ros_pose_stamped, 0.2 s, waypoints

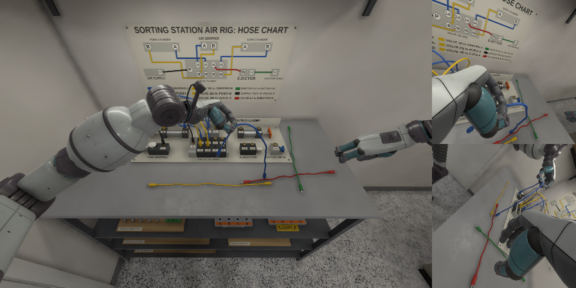R 521 -496 193, 36 -5 -93, 8 100 -2, 45, tips 21 25 153, 34 90 154, 9 91 154. L 576 -66 288, -16 -77 -62, -99 10 13, 0, tips 24 -48 134, 28 -66 136, 9 -56 79. Base. Head 0 45. Camera 117 0 666, 71 0 -71, 0 -100 0
right_pose: {position: {x: 0.5213, y: -0.4957, z: 0.1928}, orientation: {x: 0.040, y: 0.982, z: -0.018, w: 0.185}}
right_gripper: {position: 0.0449}
right_thumb: {thumb_x: 0.0212, thumb_y: 0.0255, thumb_z: 0.1534}
right_index: {index_x: 0.0339, index_y: 0.0905, index_z: 0.1544}
right_middle: {middle_x: 0.0093, middle_y: 0.0909, middle_z: 0.1542}
left_pose: {position: {x: 0.5761, y: -0.0662, z: 0.2884}, orientation: {x: 0.623, y: -0.648, z: 0.246, w: 0.363}}
left_gripper: {position: 0.0000}
left_thumb: {thumb_x: 0.0241, thumb_y: -0.0478, thumb_z: 0.1341}
left_index: {index_x: 0.0277, index_y: -0.0656, index_z: 0.1359}
left_middle: {middle_x: 0.0089, middle_y: -0.0557, middle_z: 0.0786}
base: {forward: 0.0000, left: 0.0000, turn_left: 0.000}
head: {pan: -0.001, tilt: 0.785}

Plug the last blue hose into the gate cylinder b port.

right_pose: {position: {x: 0.5418, y: -0.4634, z: 0.1773}, orientation: {x: 0.039, y: 0.982, z: -0.017, w: 0.185}}
right_gripper: {position: 0.0448}
right_thumb: {thumb_x: 0.0214, thumb_y: 0.0259, thumb_z: 0.1534}
right_index: {index_x: 0.0339, index_y: 0.0906, index_z: 0.1544}
right_middle: {middle_x: 0.0093, middle_y: 0.0910, middle_z: 0.1541}
left_pose: {position: {x: 0.5683, y: -0.0886, z: 0.3089}, orientation: {x: 0.594, y: -0.615, z: 0.286, w: 0.432}}
left_thumb: {thumb_x: 0.0282, thumb_y: -0.0708, thumb_z: 0.1198}
left_index: {index_x: 0.0326, index_y: -0.0440, index_z: 0.1204}
left_middle: {middle_x: 0.0089, middle_y: -0.0550, middle_z: 0.0790}
base: {forward: 0.0001, left: 0.0000, turn_left: 0.000}
